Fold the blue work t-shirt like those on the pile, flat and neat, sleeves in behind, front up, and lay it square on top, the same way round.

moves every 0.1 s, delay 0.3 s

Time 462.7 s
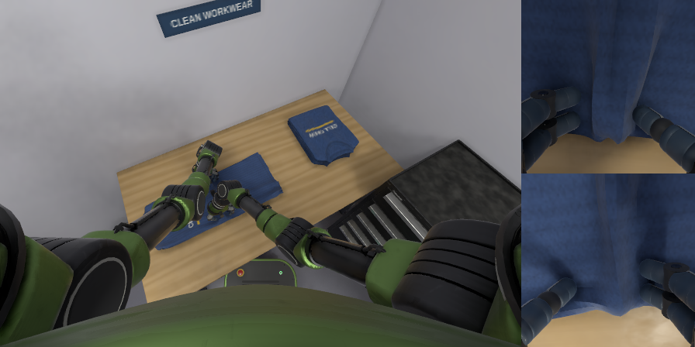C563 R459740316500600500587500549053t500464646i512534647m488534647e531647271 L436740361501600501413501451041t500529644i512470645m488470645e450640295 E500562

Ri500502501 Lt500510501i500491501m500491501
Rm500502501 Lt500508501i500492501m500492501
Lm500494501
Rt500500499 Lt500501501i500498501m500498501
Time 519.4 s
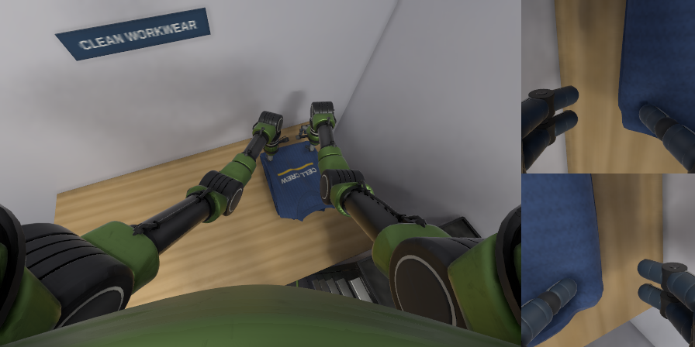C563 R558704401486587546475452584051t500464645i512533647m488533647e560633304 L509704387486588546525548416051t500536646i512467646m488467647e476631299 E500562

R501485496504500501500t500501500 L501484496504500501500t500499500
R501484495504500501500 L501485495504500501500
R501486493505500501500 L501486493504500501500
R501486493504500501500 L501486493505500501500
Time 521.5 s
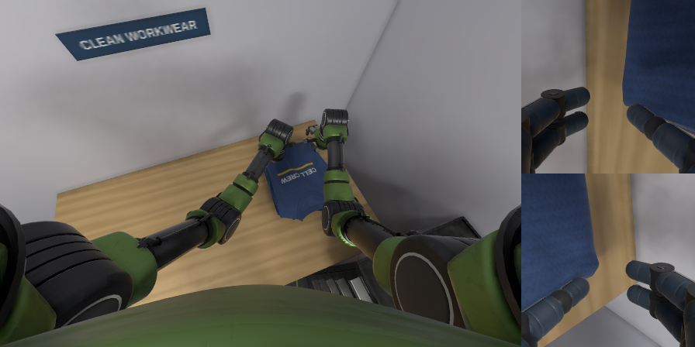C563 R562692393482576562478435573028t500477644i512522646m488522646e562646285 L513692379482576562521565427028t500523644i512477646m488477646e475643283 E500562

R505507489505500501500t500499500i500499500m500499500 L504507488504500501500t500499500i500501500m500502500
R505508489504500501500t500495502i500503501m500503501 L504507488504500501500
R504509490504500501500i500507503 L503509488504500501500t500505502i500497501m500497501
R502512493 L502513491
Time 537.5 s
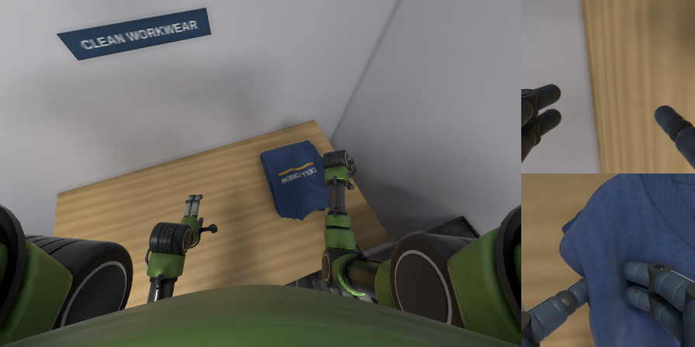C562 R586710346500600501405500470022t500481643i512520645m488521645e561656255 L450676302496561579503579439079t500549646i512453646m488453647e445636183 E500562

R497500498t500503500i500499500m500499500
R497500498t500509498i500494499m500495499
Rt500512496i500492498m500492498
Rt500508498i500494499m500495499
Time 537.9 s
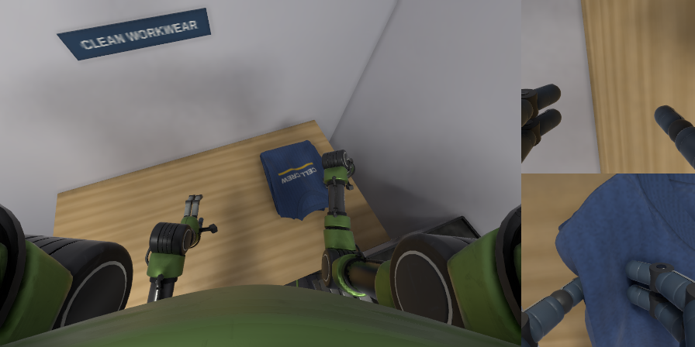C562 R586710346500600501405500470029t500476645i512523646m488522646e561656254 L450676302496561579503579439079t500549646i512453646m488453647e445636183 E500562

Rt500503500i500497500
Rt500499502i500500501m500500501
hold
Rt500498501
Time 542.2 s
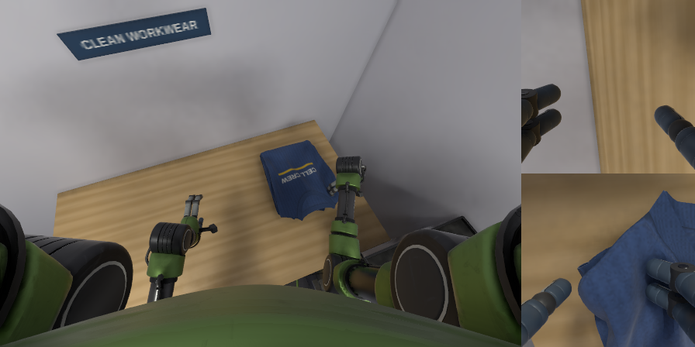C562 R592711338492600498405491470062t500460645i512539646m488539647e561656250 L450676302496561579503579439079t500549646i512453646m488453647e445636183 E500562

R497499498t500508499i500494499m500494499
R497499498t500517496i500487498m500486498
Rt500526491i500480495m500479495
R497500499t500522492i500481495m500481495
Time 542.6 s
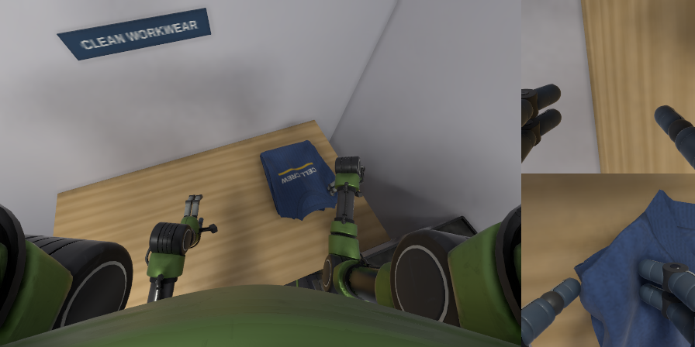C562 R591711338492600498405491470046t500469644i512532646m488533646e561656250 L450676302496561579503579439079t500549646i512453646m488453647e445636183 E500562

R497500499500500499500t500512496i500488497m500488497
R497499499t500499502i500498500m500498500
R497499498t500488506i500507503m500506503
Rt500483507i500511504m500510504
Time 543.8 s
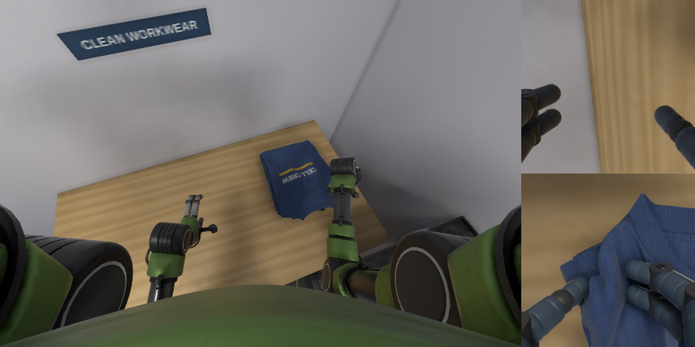C562 R588711337494600498405494470027t500477645i512522647m488521646e561656248 L450676302496561579503579439079t500549646i512453646m488453647e445636183 E500562

R497499498t500513495i500488496m500486496
R497499498t500512495i500489496
hold
R498500499t500511496i500491497m500488496
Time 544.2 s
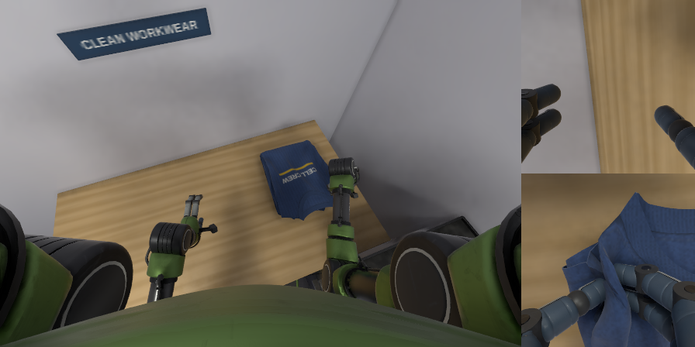C562 R587710337495600498405495470000t500493639i512510643m488511643e561656247 L450676302496561579503579439079t500549646i512453646m488453647e445636183 E500562

R499500499t500507498i500493498m500491497
Rt500516492i500486494m500484493
Rt500522486i500480490m500479489
Rt500523486m500478489
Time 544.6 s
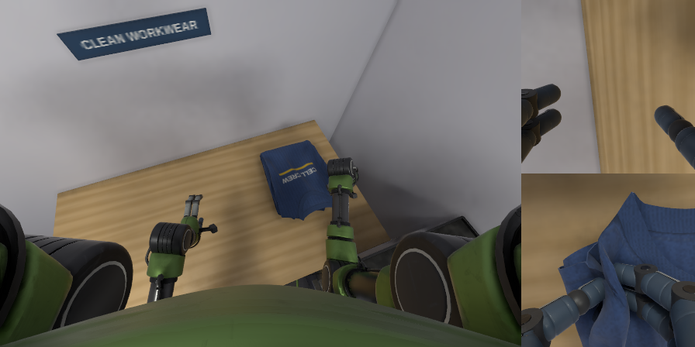C562 R586710337495600498405495470001t500492641i512510644m488511645e560656247 L450676302496561579503579439079t500549646i512453646m488453647e445636183 E500562

Ri500480490
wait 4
R500500500
hold
hold
R501499500501500496500
R502498500502499494500t500517491i500485493m500483492
R503498500t500502499i500498499m500496498
R504498501501500497500t500490504i500507502m500506501
R505498501t500481504i500516502m500514501
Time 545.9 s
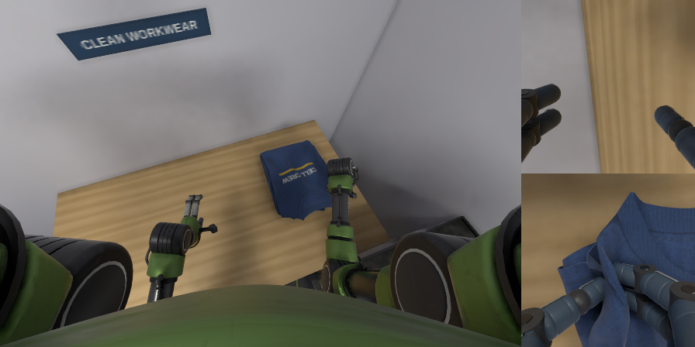C562 R586710337496600498405496470000t500493641i512509644m488511645e560656247 L450676302496561579503579439079t500549646i512453646m488453647e445636183 E500562

R505498501t500485504i500511502m500510502
R505498501t500485502i500514501m500513501
R505498501t500496500i500504500m500505500
R505498501t500492500i500509500m500509500
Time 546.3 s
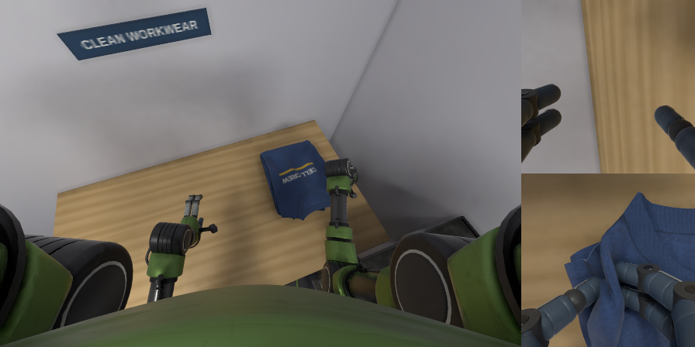C562 R588710337501600500405501470014t500485644i512515646m488516646e560656247 L450676302496561579503579439079t500549646i512453646m488453647e445636183 E500562

R505497501t500497500i500503500m500504500
R505497501t500492500i500509500m500509500
R505496501t500494500
R506495502
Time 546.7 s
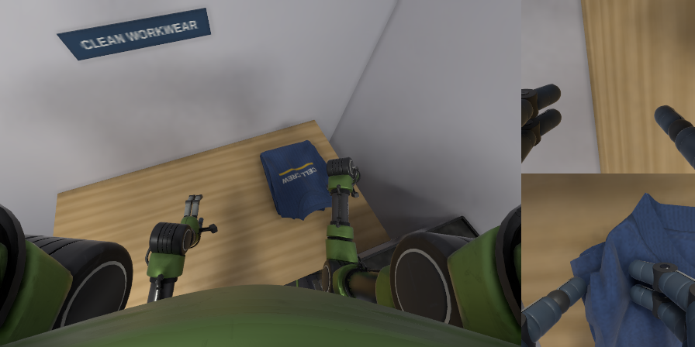C562 R589709338501600500405501470037t500472646i512526647m488526646e560656247 L450676302496561579503579439079t500549646i512453646m488453647e445636183 E500562

R507494503
R508494504
R509495504
R509497503
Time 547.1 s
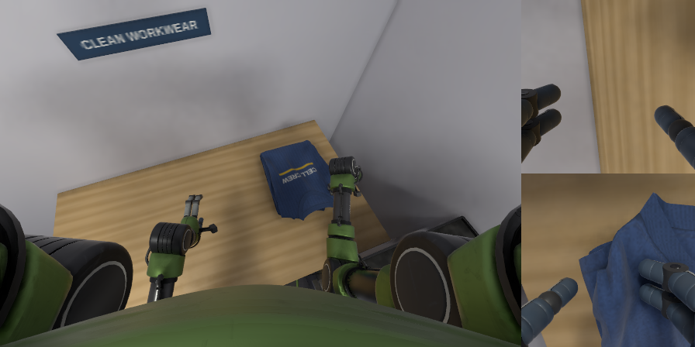C562 R591708338501600500405501470052t500465646i512534647m488534646e561656248 L450676302496561579503579439079t500549646i512453646m488453647e445636183 E500562

R508499502
R506502501
R504505501
R502507501
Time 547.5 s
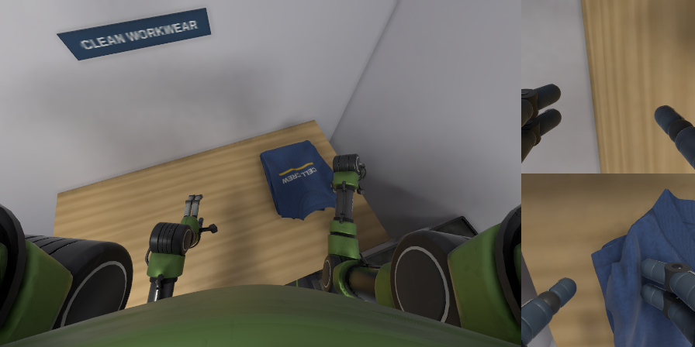C562 R594707340501600500405501470053t500464646i512535646m488535646e561656250 L450676302496561579503579439079t500549646i512453646m488453647e445636183 E500562

R501507500
R501505500
hold
R500496499
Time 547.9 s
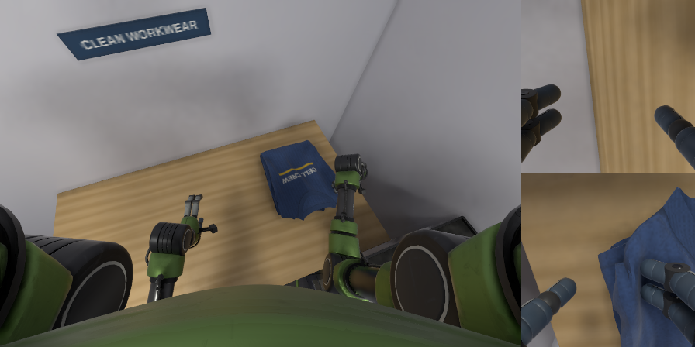C562 R596708341501600500405500470053t500464646i512535646m488535646e562656251 L450676302496561579503579439079t500549646i512453646m488453647e445636183 E500562

R499489499
R497482502
R495478506
R493478511
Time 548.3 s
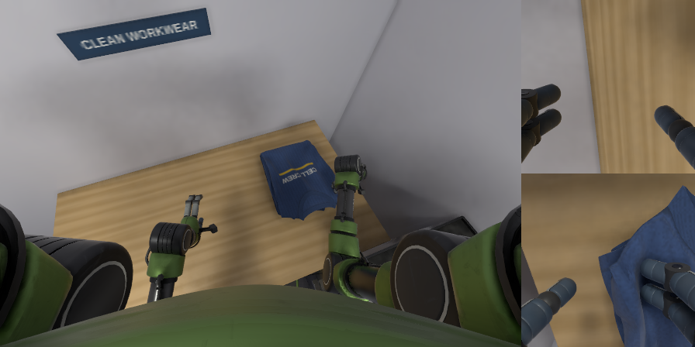C562 R596709341501600500405501470053t500464646i512535646m488535646e562656251 L450676302496561579503579439079t500549646i512453646m488453647e445636183 E500562

R492482514
R493489511
hold
hold
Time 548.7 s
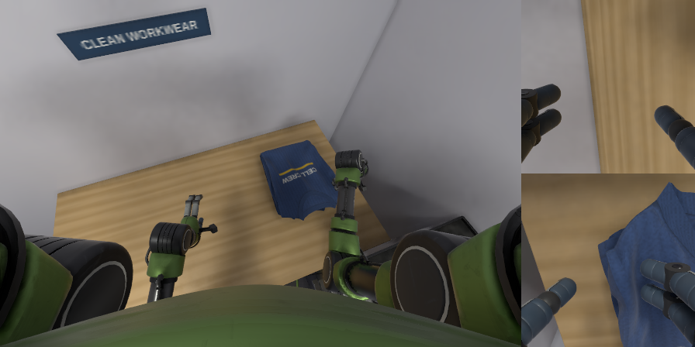C562 R595703342501600500405501470054t500464646i512535646m488535646e562656253 L450676302496561579503579439079t500549646i512453646m488453647e445636183 E500562

hold
R510500499501500501500
R518502500
R516508501
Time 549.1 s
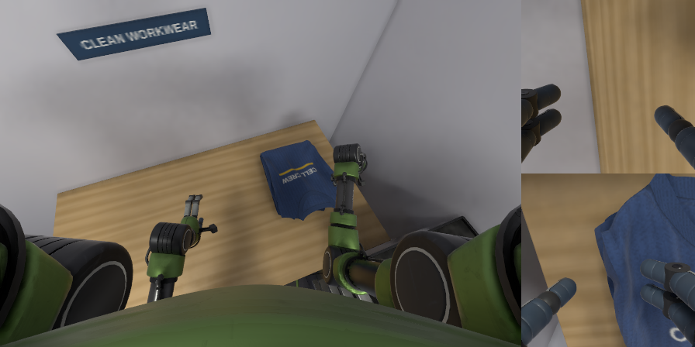C563 R593700345501600500405501470054t500464646i512535646m488535646e562655255 L450676302496561579503579439079t500549646i512453646m488453647e445636183 E500562

R508514503
R500517502
R497516501 L499500499
R496513499
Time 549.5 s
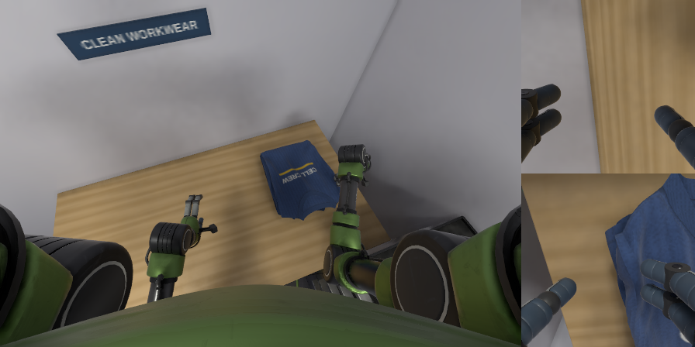C562 R597701346500600500405500470054t500464646i512535646m488535646e563655256 L450676302496561579503579439079t500549646i512453646m488453647e445636183 E500562

R497511498
R498507498
R499502499
R499493500
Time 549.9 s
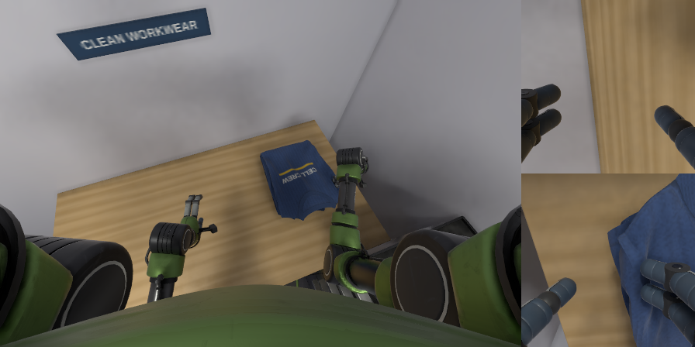C562 R597706346500600500405500470054t500464646i512535646m488535646e563655256 L450676302496561579503579439079t500549646i512453646m488453647e445636183 E500562

R499484501
R497477507
R496476514
R493483524
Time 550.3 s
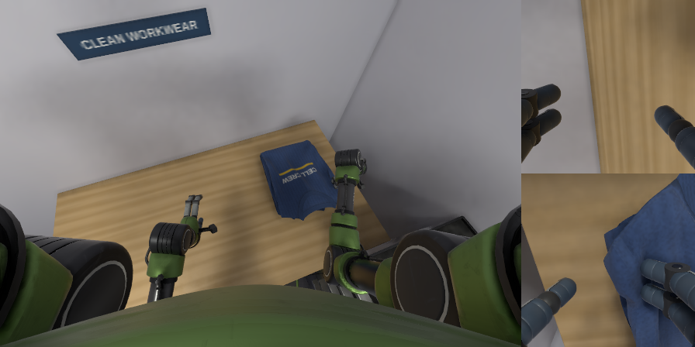C562 R596708346500600501405500470054t500464646i512535646m488535646e562655256 L450676302496561579503579439079t500549646i512453646m488453647e446636183 E500562

R491493530
R492505526
R494513516
R496517506
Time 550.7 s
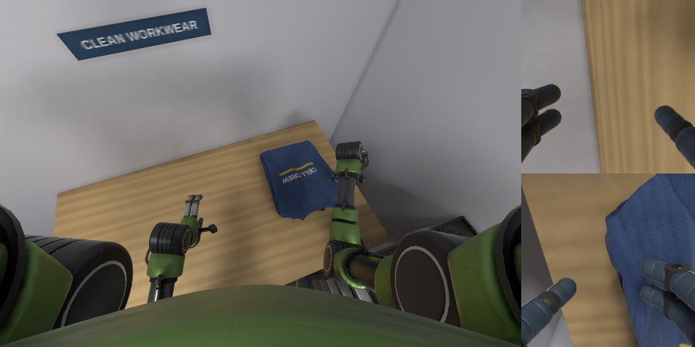C562 R595701350500600501405500470054t500464646i512535646m488535646e563655260 L450676302496561579503579439079t500549646i512453646m488453647e446636183 E500562

R496517500
R497514498
R497511498
R498507498
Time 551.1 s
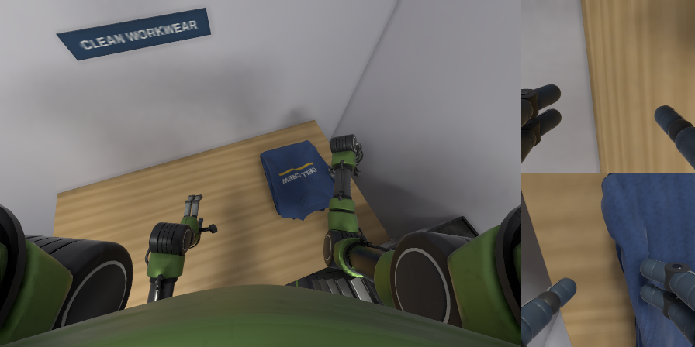C563 R593704357500600500405500470054t500464646i512535646m488535646e563653266 L450676302496561579503579439079t500549646i512453646m488453647e446636183 E500562

R499502499
R499493500
R499484501
R498477507
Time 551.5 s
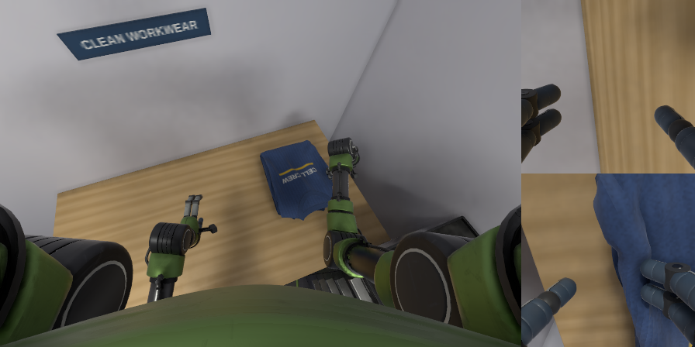C562 R592708357500600500405500470054t500464646i512535646m488535646e563653266 L450676302496561579503579439079t500549646i512453646m488453647e446636183 E500562

R495476514
R492482525
R489493530
R490505526
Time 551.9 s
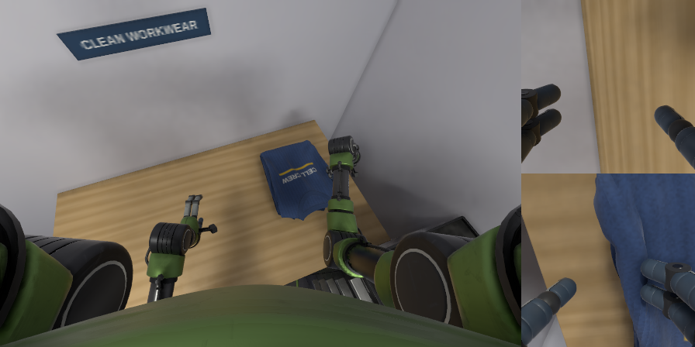C562 R591704358500600501405500470054t500464646i512535646m488535646e563653267 L450676302496561579503579439079t500549646i512453646m488453647e446636183 E500562

R493513516
R496517506
R496517500
R497515498
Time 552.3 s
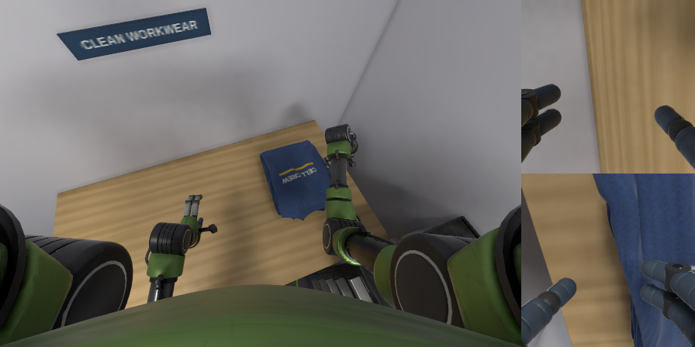C563 R588701367500600500405500470054t500464646i512535646m488535646e563651275 L450676302496561579503579439079t500549646i512453646m488453647e446636183 E500562

R497512498
R498507498
R499502499
R499492499
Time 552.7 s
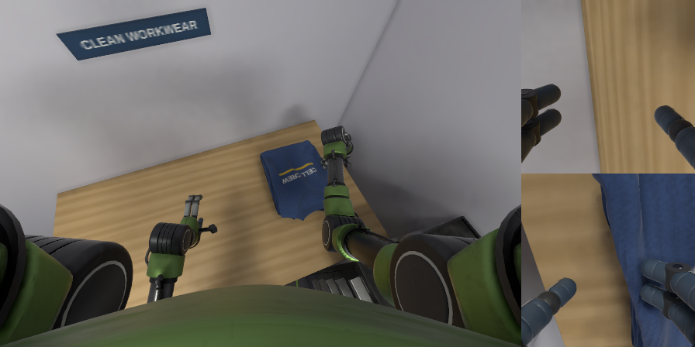C563 R587707368500600500405500470054t500464646i512535646m488535646e563650277 L450676302496561579503579439079t500549646i512453646m488453647e445636183 E500562

R499484501
R498476507
R496474514
R492481525
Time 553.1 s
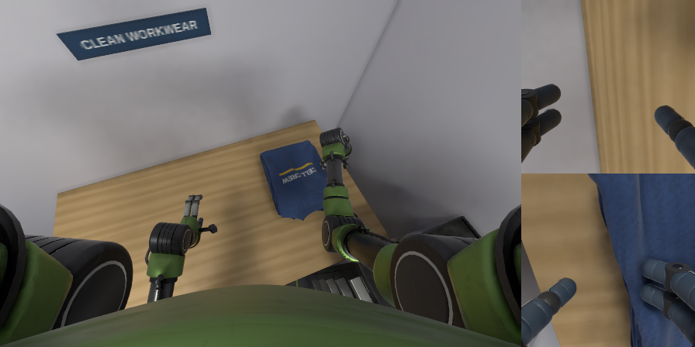C563 R586708368500600500405500470054t500464646i512535646m488535646e563650276 L450676302496561579503579439079t500549646i512453646m488453647e446636183 E500562

R488492530
R489504526
R492513516
R496518506
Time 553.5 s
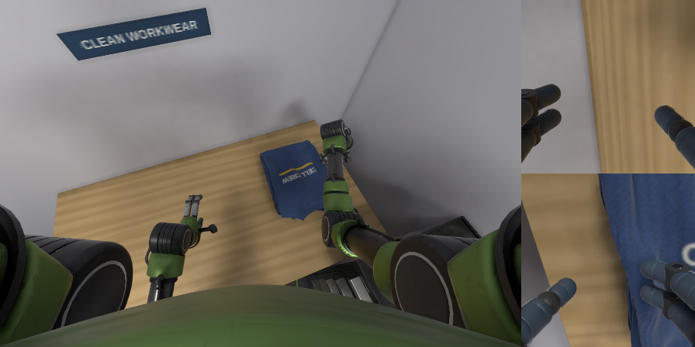C562 R585701373500600501405500470054t500464646i512535646m488535646e562648281 L450676302496561579503579439079t500549646i512453646m488453647e446636183 E500562

R497518500
R497515498
R497512498
R498508499
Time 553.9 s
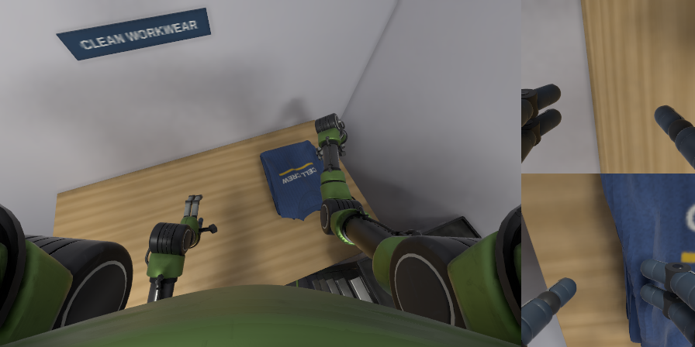C563 R582703379500600500405500470054t500464646i512535646m488535646e562645287 L450676302496561579503579439079t500549646i512453646m488453647e446635182 E500562

R499502499
R499493500
R499484501
R498476507
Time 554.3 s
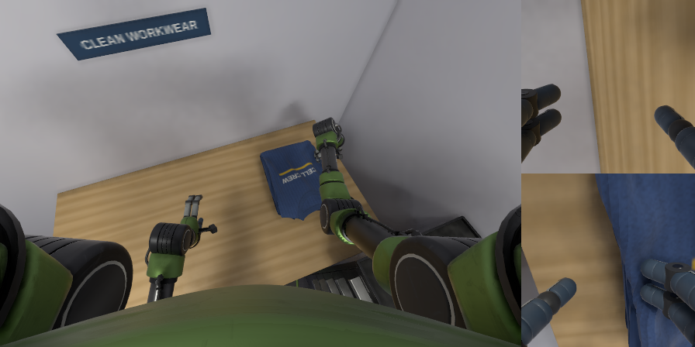C563 R581709379500600500405500470054t500464646i512535646m488535646e561645288 L450676302496561579503579439079t500549646i512453646m488453647e446636183 E500562

R495473514
R490480526
R485491534
R487504530
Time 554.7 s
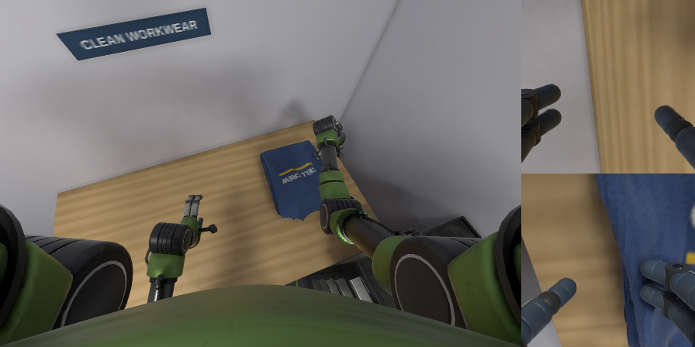C563 R581705380500600501405500470054t500464646i512535646m488535646e561645288 L450676302496561579503579439079t500549646i512453646m488453647e446636183 E500562

R491512518
R495518506
R497519500
R497517498
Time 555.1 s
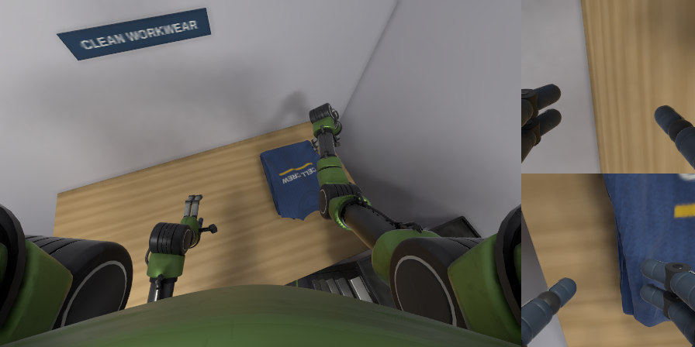C563 R577701390500600500405500470054t500464646i512535646m488535646e560638299 L450676302496561579503579439079t500549646i512453646m488453647e446636183 E500562

R497513498
R498507499
R499502499
R500493499
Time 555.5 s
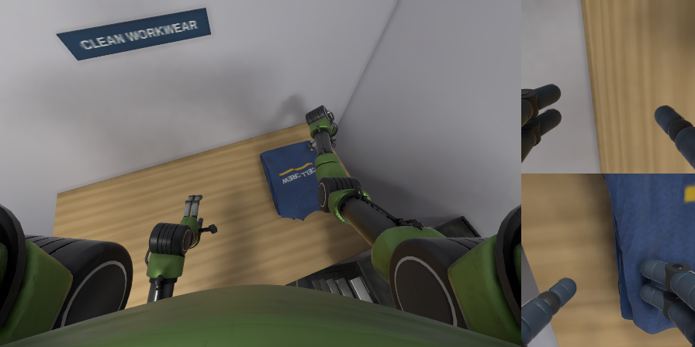C563 R575707392500600500405500470054t500464646i512535646m488535646e559636301 L450676302496561579503579439079t500549646i512453646m488453647e446635183 E500562

R500484500
R498475506
R496472512
R496478511
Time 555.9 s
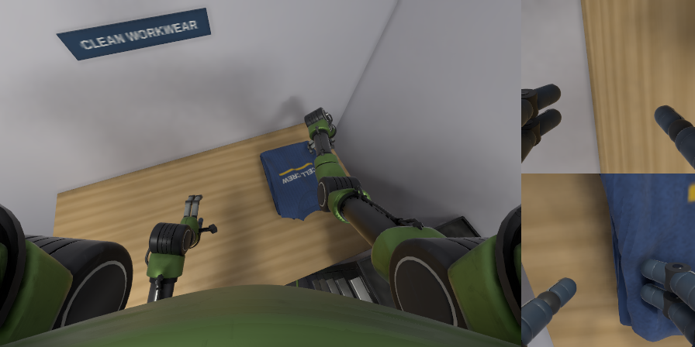C563 R575708392500600500405500470054t500464646i512535646m488535646e559636301 L450676302496561579503579439079t500549646i512453646m488453647e446635183 E500562

hold
hold
hold
hold
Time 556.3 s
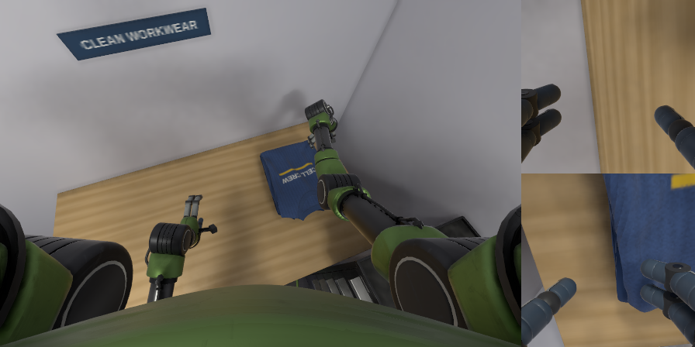C563 R573700395500600501405500470054t500464646i512535646m488535646e559634303 L450676302496561579503579439079t500549646i512453646m488453647e446635183 E500562

hold
R505495497t500499500
R510491494500500501500i500501500m500501500
R515487491
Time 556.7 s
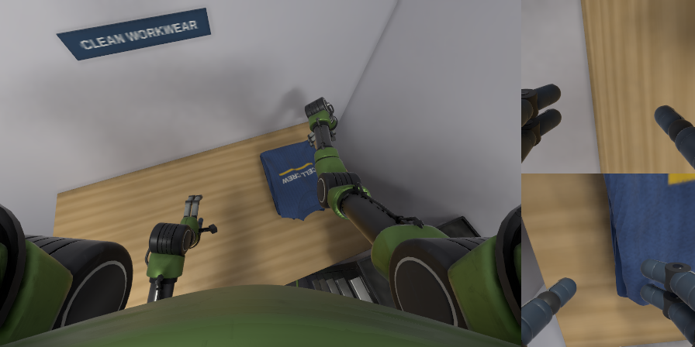C563 R573700395500600501405500470054t500464646i512535646m488535646e559634304 L450676302496561579503579439079t500549646i512453646m488453647e446635183 E500562

R518485488499501501500t500498500m500502500
R519484487499501501500i500501500
R521483486499501501500t500498500i500502500m500502500
R523483484499501501500
